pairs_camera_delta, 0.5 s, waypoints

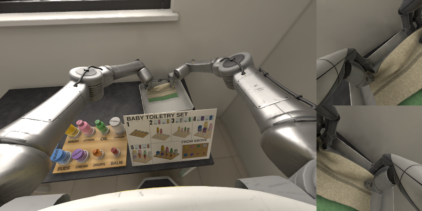R 100 -160 933, 0 61 79, -23 -77 59, 2, tips 18 45 133, 25 61 135, 6 64 134, -11 58 131. L -72 -133 913, 0 61 79, 13 79 -60, 1, tips 18 -45 133, 26 -62 136, 6 -62 135, -11 -56 132. Base. Head -4 52. Camera 691, 0 -61 -79

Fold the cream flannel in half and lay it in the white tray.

R: position x=+5 y=+3 z=-33 rotation rx=-0.5 ry=+0.3 rz=-0.3 grip=-2 thumb thumb_x=+0 thumb_y=+10 thumb_z=-4 index index_x=-1 index_y=-8 index_z=-3 middle middle_x=+0 middle_y=-3 middle_z=-1 ring ring_x=+0 ring_y=+0 ring_z=+0 | L: position x=+5 y=+4 z=-33 grip=-1 thumb thumb_x=+1 thumb_y=-13 thumb_z=-5 index index_x=-3 index_y=+12 index_z=-4 middle middle_x=+0 middle_y=+5 middle_z=-3 ring ring_x=+0 ring_y=+0 ring_z=+0 | base forward=+0 left=+0 turn_left=+0.0
